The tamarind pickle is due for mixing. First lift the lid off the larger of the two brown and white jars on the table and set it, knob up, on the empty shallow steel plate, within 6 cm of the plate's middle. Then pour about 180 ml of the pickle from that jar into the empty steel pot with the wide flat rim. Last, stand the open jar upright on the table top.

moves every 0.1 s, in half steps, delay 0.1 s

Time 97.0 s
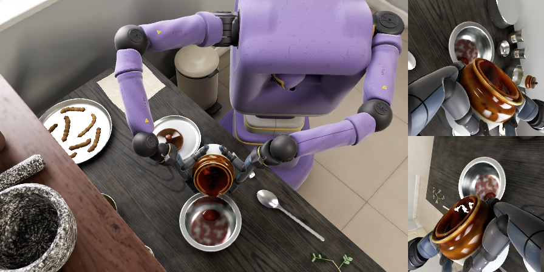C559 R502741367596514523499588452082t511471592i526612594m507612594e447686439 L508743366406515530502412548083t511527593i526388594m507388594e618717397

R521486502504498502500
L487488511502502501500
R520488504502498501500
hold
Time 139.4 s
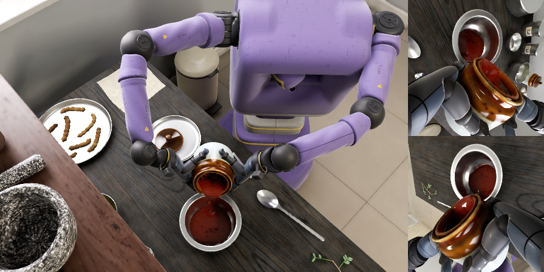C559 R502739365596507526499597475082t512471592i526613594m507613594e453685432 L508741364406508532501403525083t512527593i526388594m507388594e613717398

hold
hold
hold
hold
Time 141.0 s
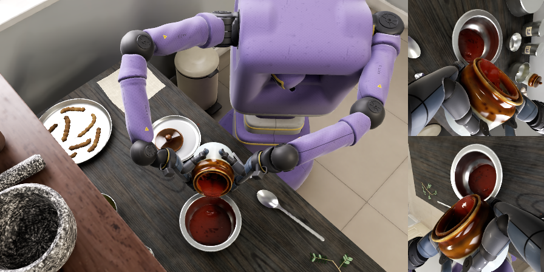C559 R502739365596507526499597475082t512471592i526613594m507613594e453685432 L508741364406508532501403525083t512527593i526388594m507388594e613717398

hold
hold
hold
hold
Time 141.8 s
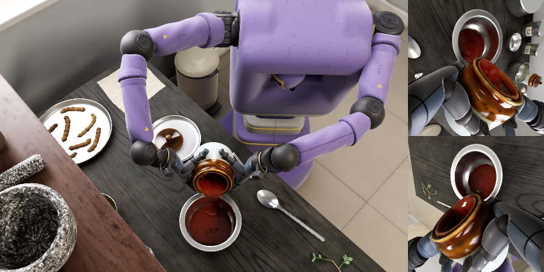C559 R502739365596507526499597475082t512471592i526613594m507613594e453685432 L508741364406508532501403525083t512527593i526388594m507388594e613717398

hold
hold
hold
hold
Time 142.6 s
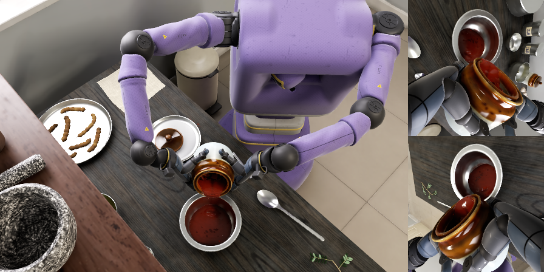C559 R502739365596507526499597475082t512471592i526613594m507613594e453685432 L508741364406508532501403525083t512527593i526388594m507388594e613717398

hold
hold
hold
hold
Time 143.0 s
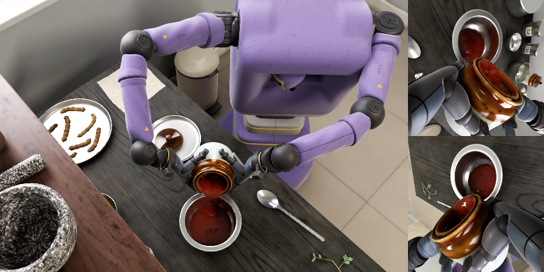C559 R502739365596507526499597475082t512471592i526613594m507613594e453685432 L508741364406508532501403525083t512527593i526388594m507388594e613717398

hold
hold
hold
hold
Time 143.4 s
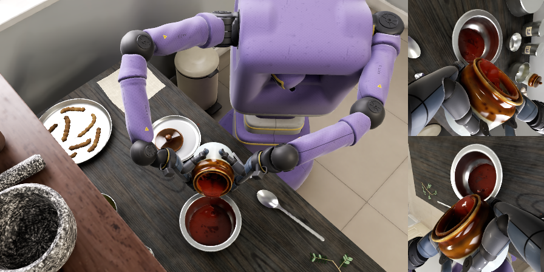C559 R502739365596507526499597475082t512471592i526613594m507613594e453685432 L508741364406508532501403525083t512527593i526388594m507388594e613717398

hold
hold
hold
hold
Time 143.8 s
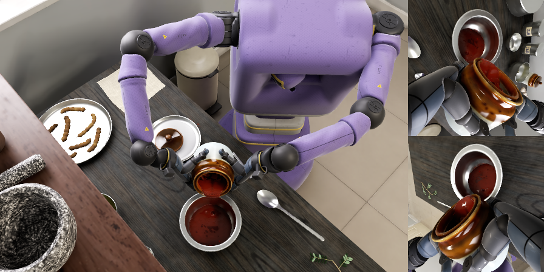C559 R502739365596507526499597475082t512471592i526613594m507613594e453685432 L508741364406508532501403525083t512527593i526388594m507388594e613717398

hold
hold
hold
hold
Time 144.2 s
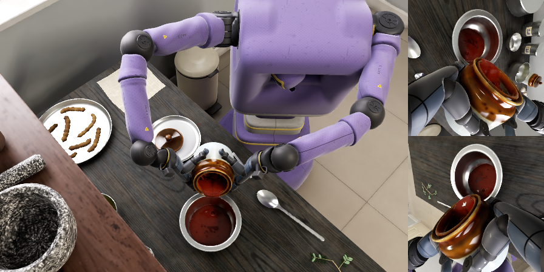C559 R502739365596507526499597475082t512471592i526613594m507613594e453685432 L508741364406508532501403525083t512527593i526388594m507388594e613717398

hold
hold
hold
hold
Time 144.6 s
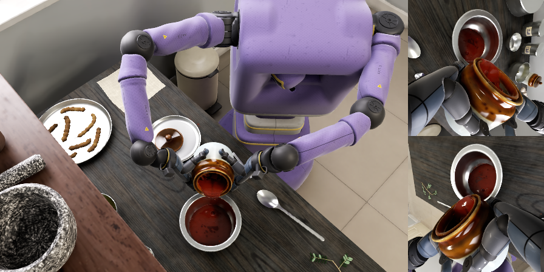C559 R502739365596507526499597475082t512471592i526613594m507613594e453685432 L508741364406508532501403525083t512527593i526388594m507388594e613717398

hold
hold
hold
hold
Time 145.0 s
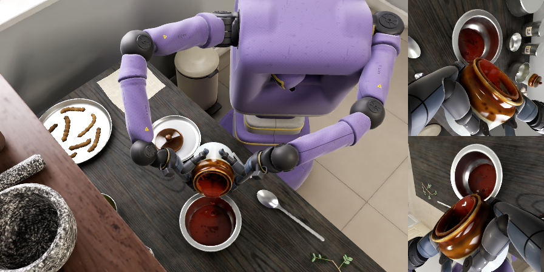C559 R502739365596507526499597475082t512471592i526613594m507613594e453685432 L508741364406508532501403525083t512527593i526388594m507388594e613717398

hold
hold
hold
hold
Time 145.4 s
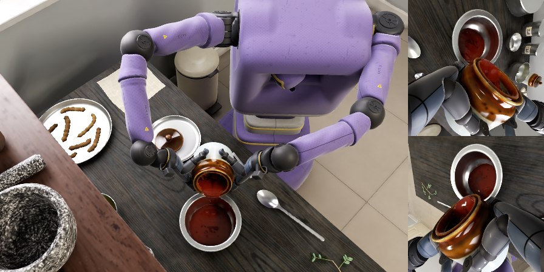C559 R502739365596507526499597475082t512471592i526613594m507613594e453685432 L508741364406508532501403525083t512527593i526388594m507388594e613717398

hold
hold
hold
hold
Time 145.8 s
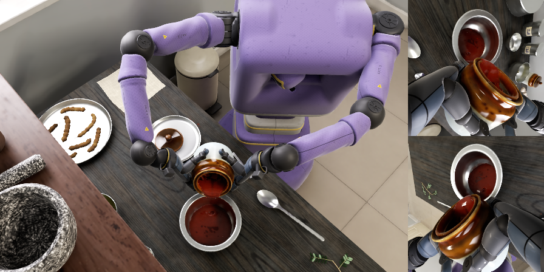C559 R502739365596507526499597475082t512471592i526613594m507613594e453685432 L508741364406508532501403525083t512527593i526388594m507388594e613717398

hold
hold
hold
hold
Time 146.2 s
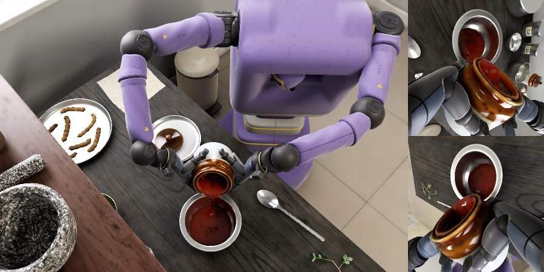C559 R502739365596507526499597475082t512471592i526613594m507613594e453685432 L508741364406508532501403525083t512527593i526388594m507388594e613717398

hold
hold
hold
hold
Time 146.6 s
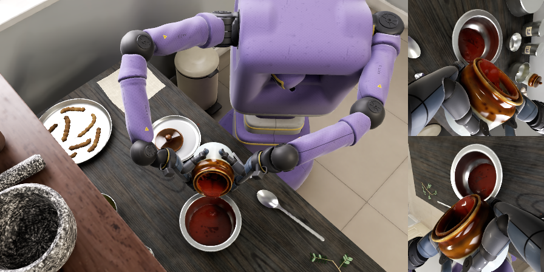C559 R502739365596507526499597475082t512471592i526613594m507613594e453685432 L508741364406508532501403525083t512527593i526388594m507388594e613717398

hold
hold
hold
hold
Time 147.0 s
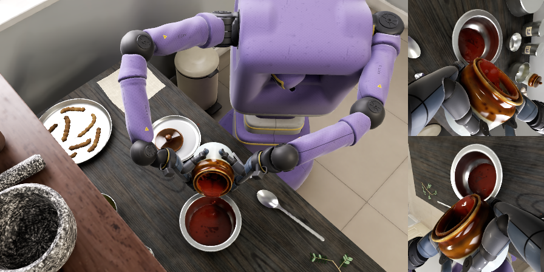C559 R502739365596507526499597475082t512471592i526613594m507613594e453685432 L508741364406508532501403525083t512527593i526388594m507388594e613717398

hold
hold
hold
hold
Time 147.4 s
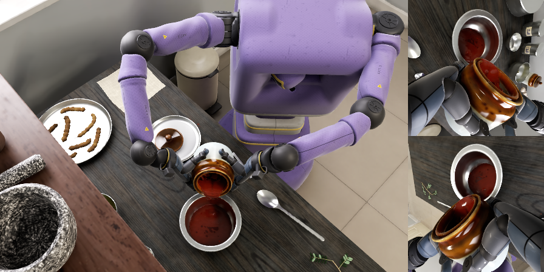C559 R502739365596507526499597475082t512471592i526613594m507613594e453685432 L508741364406508532501403525083t512527593i526388594m507388594e613717398

hold
hold
hold
hold
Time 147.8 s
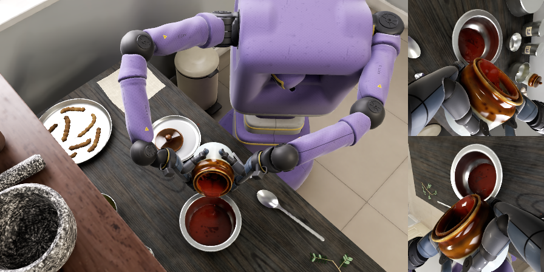C559 R502739365596507526499597475082t512471592i526613594m507613594e453685432 L508741364406508532501403525083t512527593i526388594m507388594e613717398

hold
hold
hold
hold
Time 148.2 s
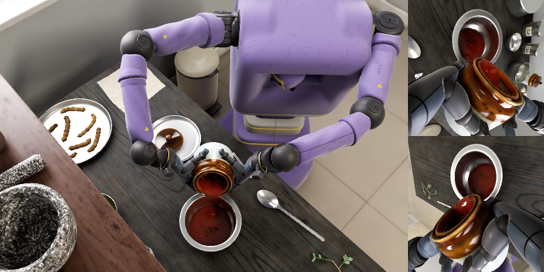C559 R502739365596507526499597475082t512471592i526613594m507613594e453685432 L508741364406508532501403525083t512527593i526388594m507388594e613717398

hold
hold
hold
hold
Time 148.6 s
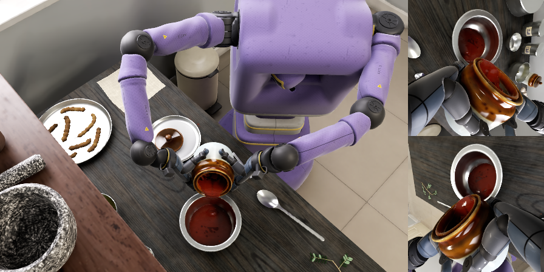C559 R502739365596507526499597475082t512471592i526613594m507613594e453685432 L508741364406508532501403525083t512527593i526388594m507388594e613717398

hold
hold
hold
hold
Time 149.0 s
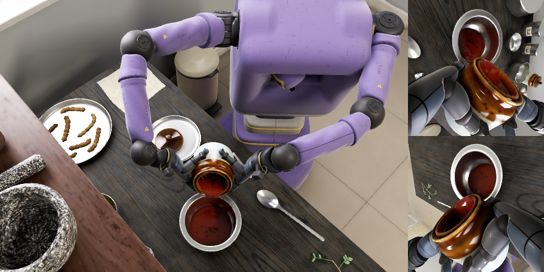C559 R502739365596507526499597475082t512471592i526613594m507613594e453685432 L508741364406508532501403525083t512527593i526388594m507388594e613717398

hold
hold
hold
hold
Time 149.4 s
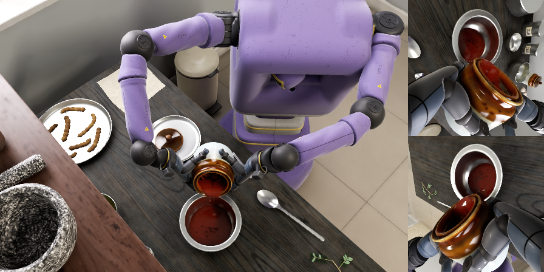C559 R502739365596507526499597475082t512471592i526613594m507613594e453685432 L508741364406508532501403525083t512527593i526388594m507388594e613717398

hold
hold
hold
hold
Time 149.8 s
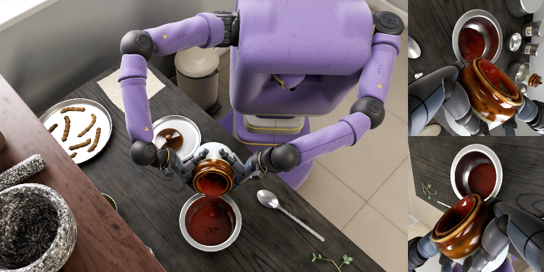C559 R502739365596507526499597475082t512471592i526613594m507613594e453685432 L508741364406508532501403525083t512527593i526388594m507388594e613717398

hold
hold
hold
hold
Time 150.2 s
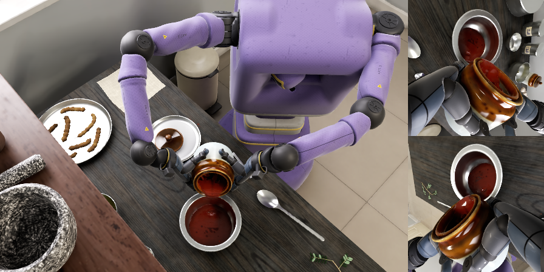C559 R502739365596507526499597475082t512471592i526613594m507613594e453685432 L508741364406508532501403525083t512527593i526388594m507388594e613717398

hold
hold
hold
hold
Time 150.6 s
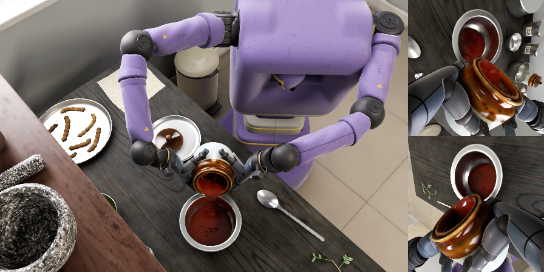C559 R502739365596507526499597475082t512471592i526613594m507613594e453685432 L508741364406508532501403525083t512527593i526388594m507388594e613717398

hold
hold
hold
hold
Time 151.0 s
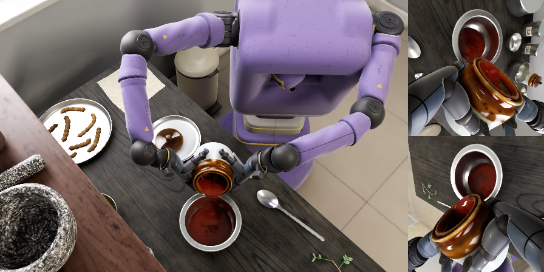C559 R502739365596507526499597475082t512471592i526613594m507613594e453685432 L508741364406508532501403525083t512527593i526388594m507388594e613717398

hold
hold
hold
hold
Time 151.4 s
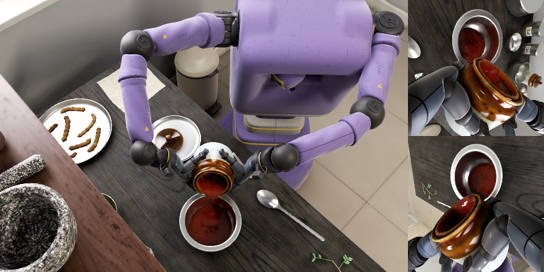C559 R502739365596507526499597475082t512471592i526613594m507613594e453685432 L508741364406508532501403525083t512527593i526388594m507388594e613717398

hold
hold
hold
hold
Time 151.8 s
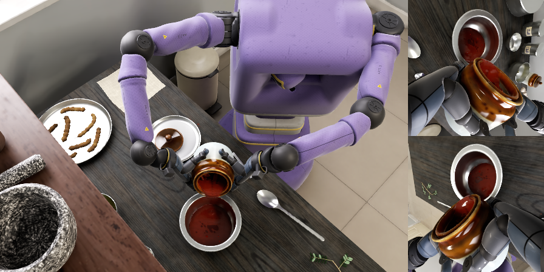C559 R502739365596507526499597475082t512471592i526613594m507613594e453685432 L508741364406508532501403525083t512527593i526388594m507388594e613717398

hold
hold
hold
hold
